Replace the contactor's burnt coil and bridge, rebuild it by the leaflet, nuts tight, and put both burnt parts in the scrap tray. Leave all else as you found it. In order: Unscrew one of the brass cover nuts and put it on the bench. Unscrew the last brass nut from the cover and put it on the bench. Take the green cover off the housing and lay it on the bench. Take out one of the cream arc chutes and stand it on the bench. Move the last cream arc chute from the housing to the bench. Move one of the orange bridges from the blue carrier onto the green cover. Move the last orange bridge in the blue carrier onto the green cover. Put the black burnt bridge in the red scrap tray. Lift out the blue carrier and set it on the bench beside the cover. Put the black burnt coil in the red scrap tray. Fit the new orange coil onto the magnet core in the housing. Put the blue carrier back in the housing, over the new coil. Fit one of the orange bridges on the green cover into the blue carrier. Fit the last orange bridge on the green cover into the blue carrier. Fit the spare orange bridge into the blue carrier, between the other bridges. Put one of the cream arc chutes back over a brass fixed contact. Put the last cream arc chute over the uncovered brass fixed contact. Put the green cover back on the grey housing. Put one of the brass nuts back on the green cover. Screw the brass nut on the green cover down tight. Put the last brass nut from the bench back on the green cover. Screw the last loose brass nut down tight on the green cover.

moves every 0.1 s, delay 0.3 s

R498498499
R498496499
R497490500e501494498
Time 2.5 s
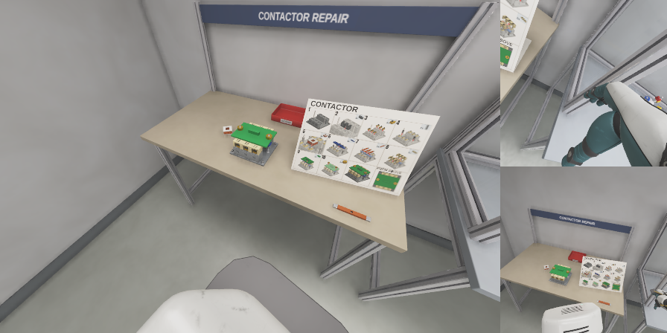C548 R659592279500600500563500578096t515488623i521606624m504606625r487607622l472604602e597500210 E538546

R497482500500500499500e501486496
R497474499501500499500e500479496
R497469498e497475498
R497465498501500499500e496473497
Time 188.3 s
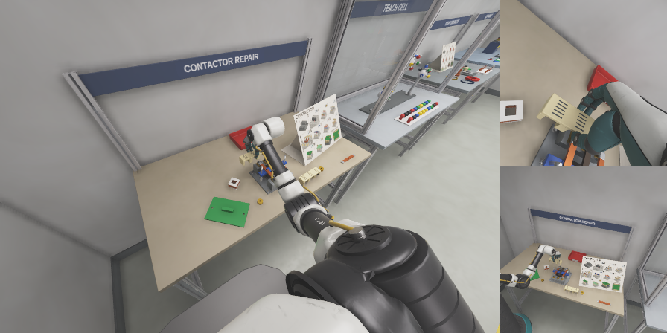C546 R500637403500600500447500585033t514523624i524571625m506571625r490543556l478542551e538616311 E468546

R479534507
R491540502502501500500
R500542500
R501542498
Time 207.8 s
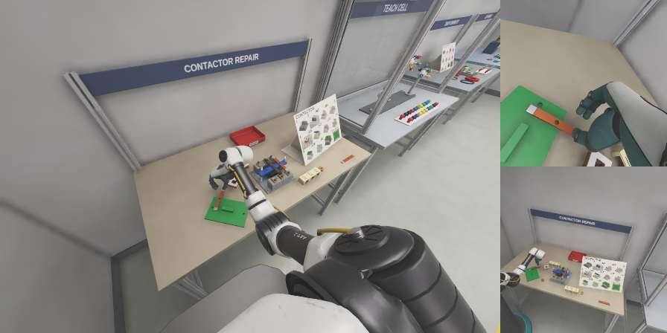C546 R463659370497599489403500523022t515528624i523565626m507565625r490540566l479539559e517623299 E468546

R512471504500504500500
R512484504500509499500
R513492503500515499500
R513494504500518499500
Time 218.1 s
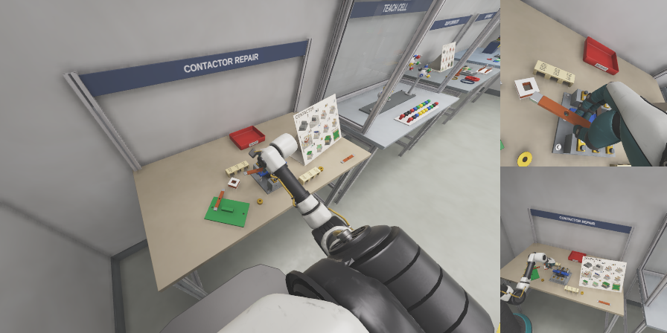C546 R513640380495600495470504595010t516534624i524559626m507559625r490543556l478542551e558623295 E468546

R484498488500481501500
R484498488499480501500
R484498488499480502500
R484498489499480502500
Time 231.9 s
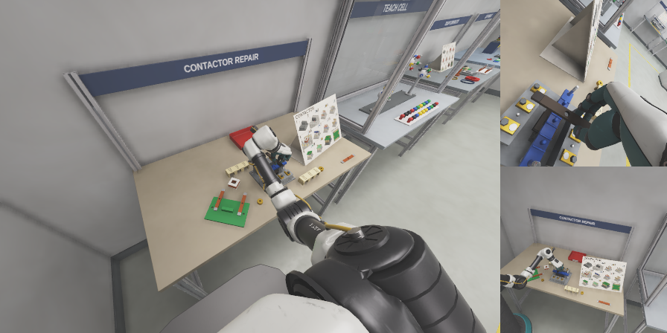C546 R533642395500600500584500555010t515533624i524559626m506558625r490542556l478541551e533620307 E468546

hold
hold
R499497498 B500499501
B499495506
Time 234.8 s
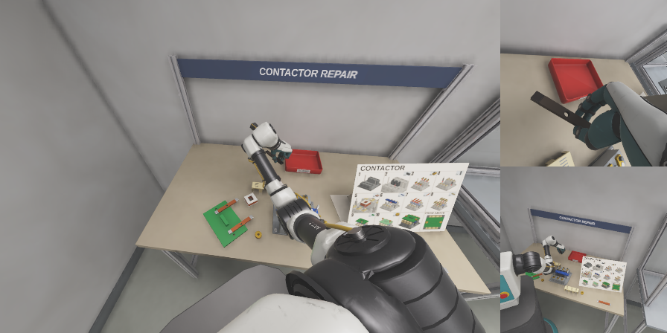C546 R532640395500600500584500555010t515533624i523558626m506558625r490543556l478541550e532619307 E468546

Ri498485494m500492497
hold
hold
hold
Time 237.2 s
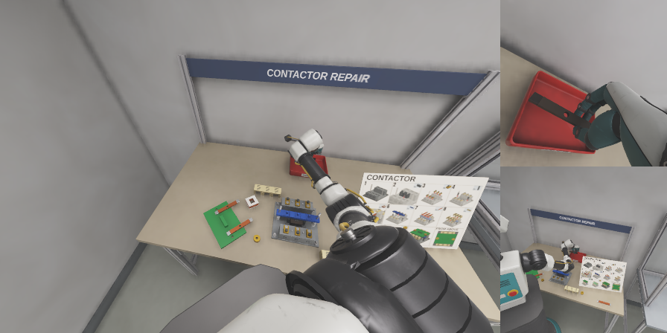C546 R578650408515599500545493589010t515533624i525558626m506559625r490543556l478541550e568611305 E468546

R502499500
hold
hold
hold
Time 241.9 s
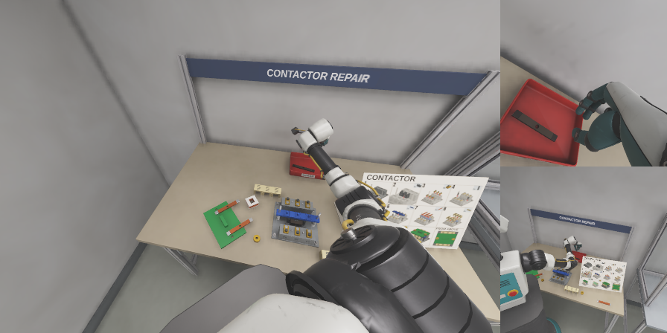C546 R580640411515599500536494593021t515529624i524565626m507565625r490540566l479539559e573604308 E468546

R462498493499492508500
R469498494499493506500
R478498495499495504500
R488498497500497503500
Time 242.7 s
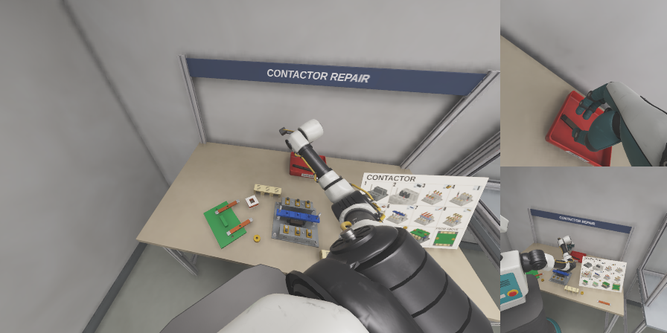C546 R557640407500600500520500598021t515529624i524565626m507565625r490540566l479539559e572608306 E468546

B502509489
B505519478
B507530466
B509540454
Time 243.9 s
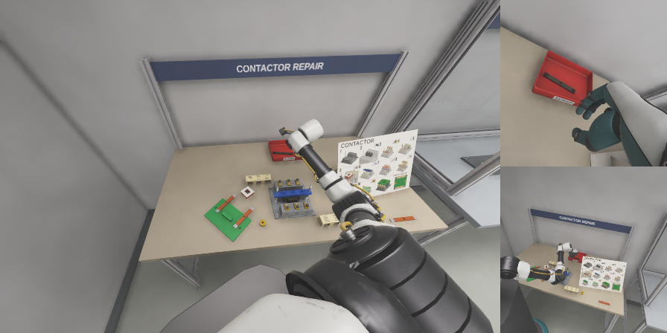C546 R557640407499600500520500598021t515529624i524565626m507565625r490540566l479539559e572608310 E468546

B517562427
B515557433
B513549442
B511542450
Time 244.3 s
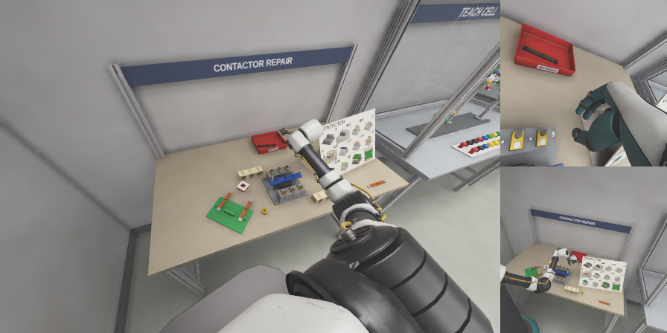C546 R558639408500600500520500598021t515529624i524565626m507565625r490540566l479539559e573607310 E469546

B508532461
B505522473
B502511487
hold
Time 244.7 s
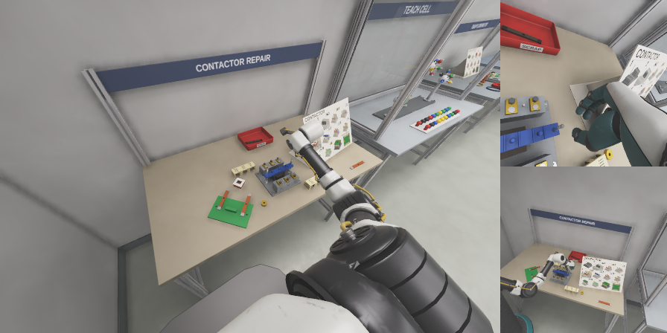C546 R558640408500600500520500598021t515529624i524565626m507565625r490540566l479539559e574607309 E469546

hold
hold
hold
hold
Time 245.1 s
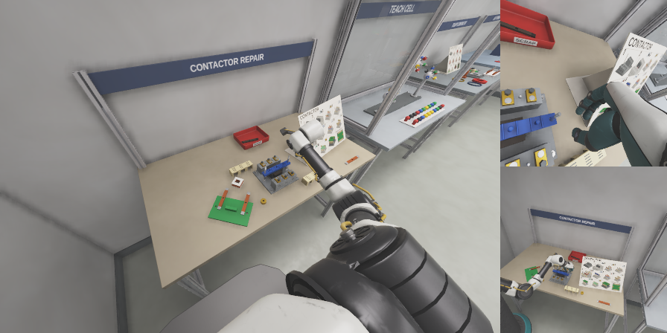C546 R558640408500600500520500598021t515529624i524565626m507565625r490540566l479539559e573607307 E469546

hold
hold
hold
hold
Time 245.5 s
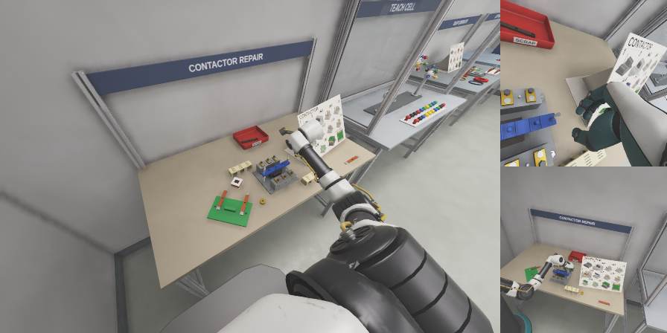C546 R557640407500600500520500598021t515529624i524565626m507565625r490540566l479539559e572608306 E468546

hold
R491498496500492500500t500494500i500506500m500507500
R482498494500485500500t500492500i500508500m500509500
R477498492500481500500
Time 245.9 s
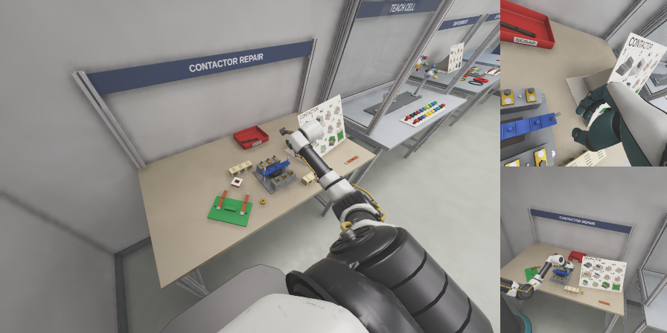C546 R557640408500600500520500598021t515529624i524565626m507565625r490540566l479539559e572607306 E468546

R476498492501480500500t500496500
R477499492500480500500
R478498493500480500500
R478498494500480500500
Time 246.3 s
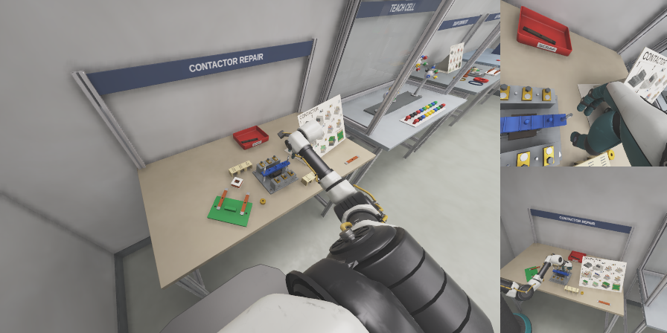C546 R551640406500600500500500600036t515521624i524573626m507573626r490540566l479539559e573608305 E468546

R478498494500480500500
R480500494500480500500
R484502494500481500500
R486508494500485501500
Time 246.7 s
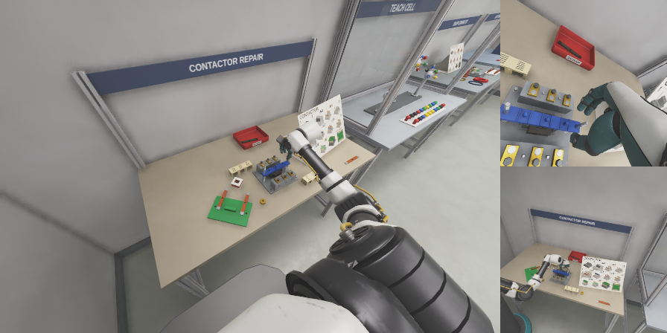C546 R542640403500600500472500596038t515520625i524573626m507573626r490540566l479539559e573608305 E468546

R485513495500490501500
R488520496500495500500
R493522498
R498516498
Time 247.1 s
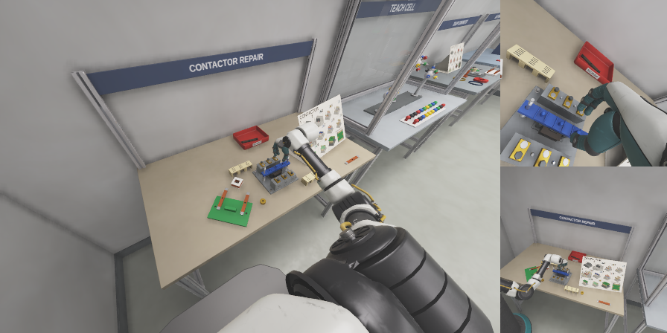C546 R536643401500600500451500587038t515520625i524573626m507573626r490540566l479539559e572608306 E468546

hold
hold
hold
R499507499
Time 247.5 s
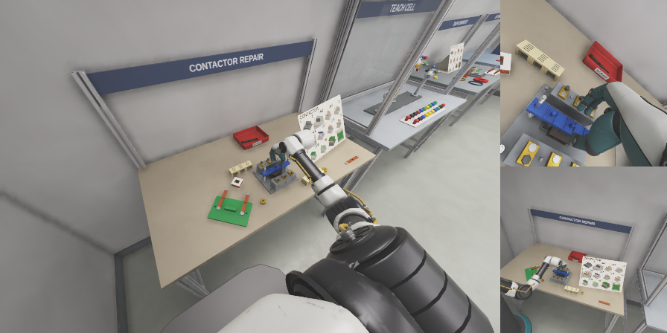C546 R534650401500600500448500586038t515520625i524573626m507574626r490540566l479539559e568612304 E468546

R499515499
R498520498
R499518499
R499514498
R500509499
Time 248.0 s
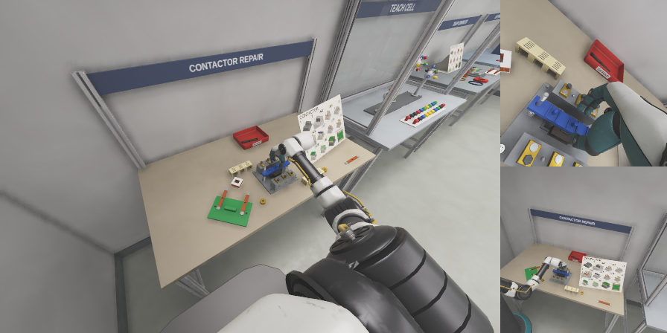C546 R533653401500600500448500586038t515520625i524573626m507574626r490540566l479539559e566613304 E468546

R500504499
hold
hold
hold
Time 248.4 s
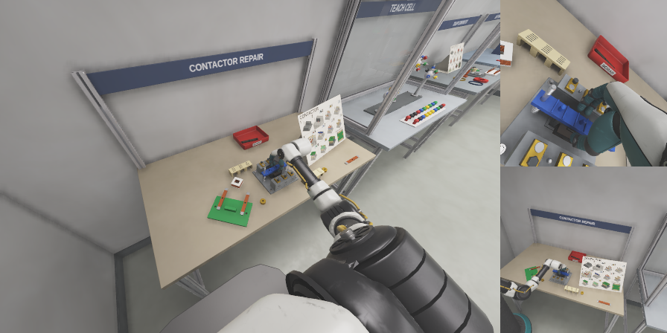C546 R533660401500600500448500586038t515520625i524573626m507574626r490540566l479539559e564615303 E468546

Rt500506500i500493500m500494500
hold
Rt500506500i500493500m500494500
Rt500505500i500493500m500494500
Rt500505500i500493500m500494500
Rt500500499i499498500m500494500
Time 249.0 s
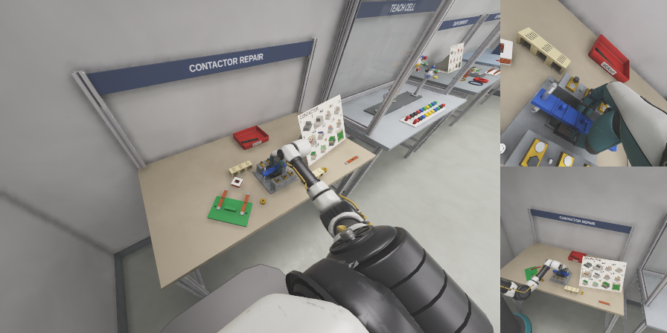C546 R533660401500600500448500586029t515524625i524568626m507569626r490540566l479539559e564615303 E468546

Rt501511497i498493498m499496498r500500499l500500499
Rt502522493i498488496m499492496r500500497l500500497
Rt503531489i498484494m499488493
Rt503529489r500500497l501501497
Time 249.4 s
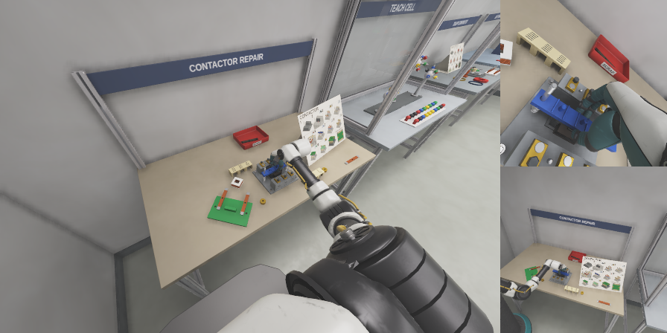C546 R533660401500600500448500586023t515526625i524564627m507564626r490540566l479539559e564615303 E468546

R500496499t503529489i497484494m499487494r500500497l501501498
R500491498l501501498
R499485499r500500497l500500498
R499480499
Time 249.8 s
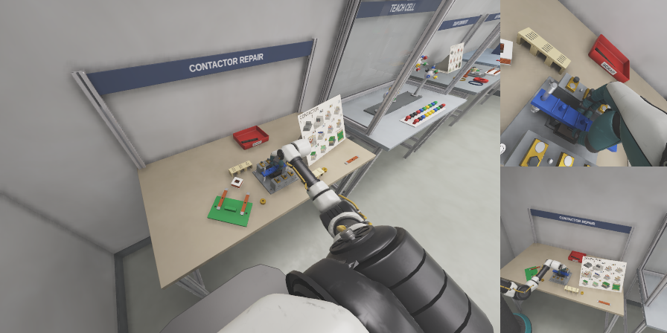C546 R533661401500600500448500586020t515528624i524563626m506563625r490540563l479540556e564615303 E468546

R500475499r500501497l500500498
R500469498
R499468498
R499472499r500501498l500501499
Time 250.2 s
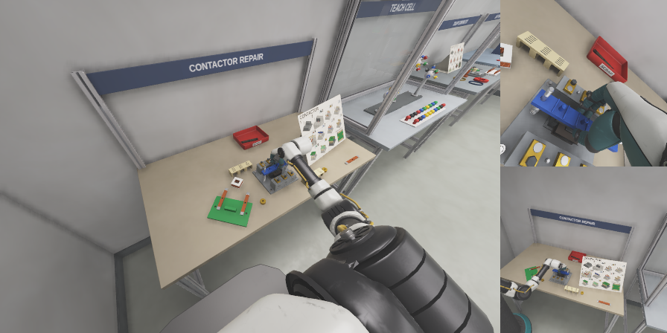C546 R533657401500600500448500586020t515528624i523563626m506563625r490540559l479540554e565614303 E468546

R500480499
hold
R499496498500500501500m500487495r500502499l500501499
hold
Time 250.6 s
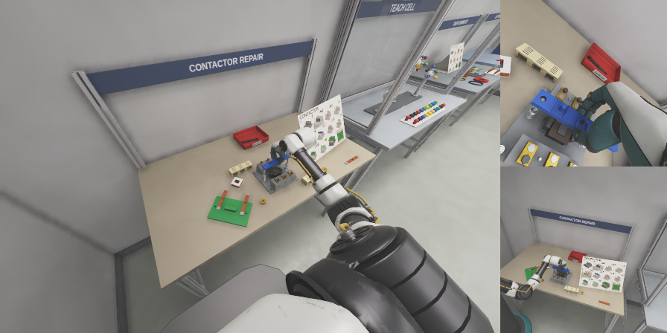C546 R533646401500600500448500586020t515528624i523563626m506564625r490541557l479541552e569611305 E468546

hold
R496489498500499500500
R490483497500497500500
R477484494501494500500
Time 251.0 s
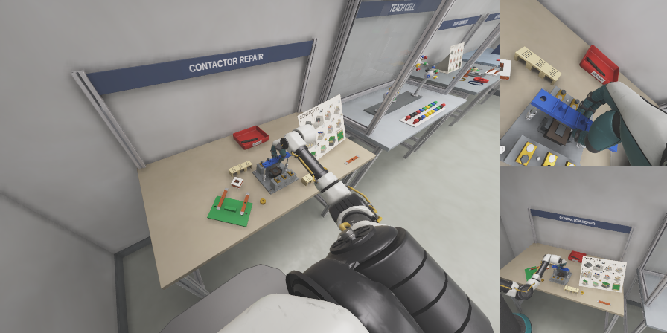C546 R533644401500600500448500586020t515528624i523563626m506564625r490543556l478542551e570610305 E468546

R465493490500491500500
R454497487500488500500
R449498486500487500500
R446498485500486500500
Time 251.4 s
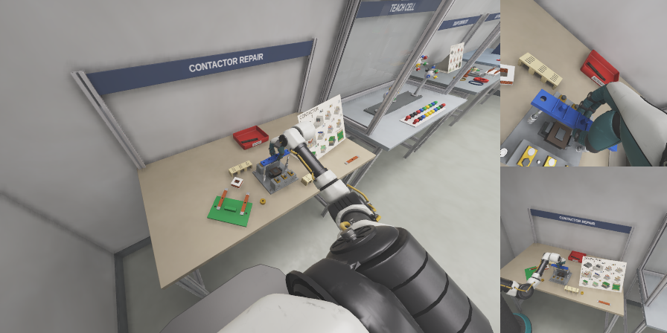C546 R529640400500600500445500584020t515528624i523563626m507564625r490543556l478542551e568610306 E468546

R445498485500486500500
R446497485500486500500
R446497485500486500500
R446497485500486500500
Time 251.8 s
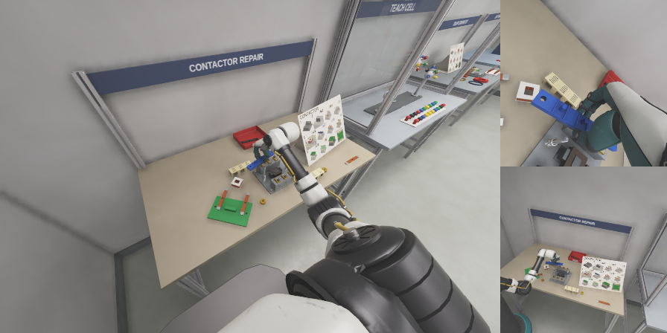C546 R510640395500600500431500573020t515528624i523563626m507564625r490543556l478542551e553616307 E468546

R447498485500486500500
R447498485500486501500
R446497485500486501500
R446497485500486500500
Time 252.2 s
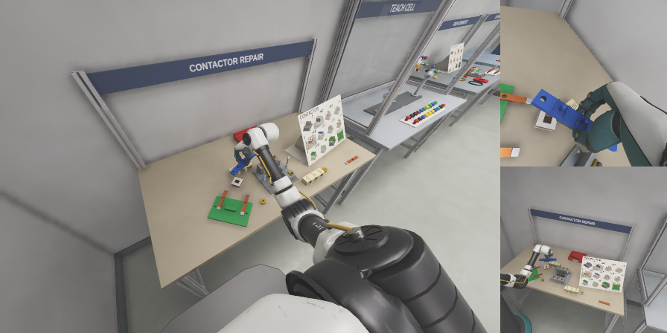C546 R488640390500600500418500558020t515528624i523563626m507564625r490543556l478542551e534619307 E468546

R447498485500486500500
R452502486501486500500
R458507487501486501500
R470519491
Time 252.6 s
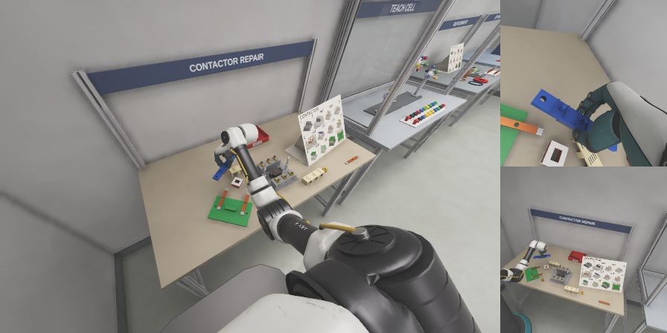C546 R467640385499600499409500541020t515528624i523563626m507564625r490543556l478542551e515617307 E468546

R481530494500497500500
R491537496
R497538497
R501539499
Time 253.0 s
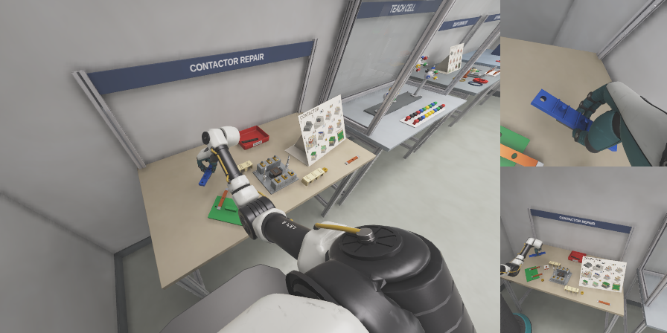C546 R451644381499600500403499524020t515528624i523563626m507564625r490543556l478542551e504613306 E468546

R501537499
R500531499
R500522499
R500514499
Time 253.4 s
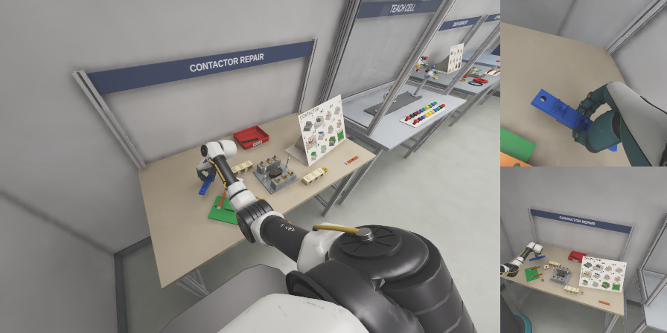C546 R448660380500600499403500524020t515528624i523563626m507564625r490543556l478542551e503614304 E468546

R500510498
hold
R499500499
hold
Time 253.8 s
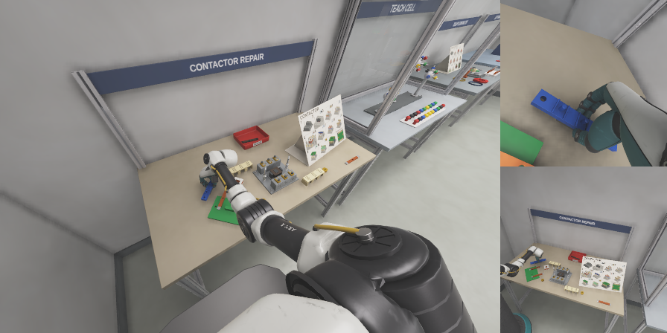C546 R448671380499600499403500524020t515528624i523563626m507564625r490543556l478542551e503614304 E468546

hold
hold
Rt501515496i499492497m499493497
Rt499500500i500499500m500499500
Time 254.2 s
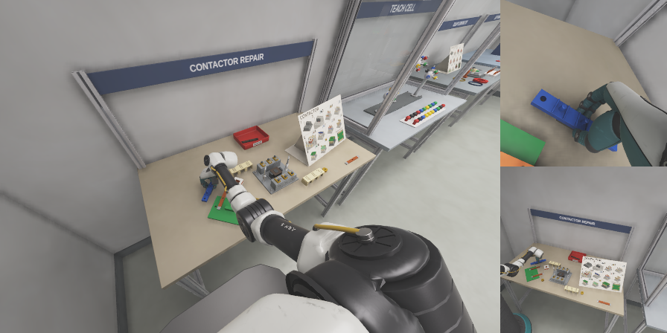C546 R448673380499600500403499524021t514528624i523564626m506564625r490543556l478542551e503614305 E468546

Rt500498500i500502500m500502500
Rt500496500i500504500m500504500
Rt501493499i500510499m500509499r500499502l500499501
Rt501493500i500508500m500507500r500496504l501497503
Rt500497500i500504500m500504500r500499505l500499504
R500499498t500501500r500499503l500499503
Rt500502500r499501505l501499506
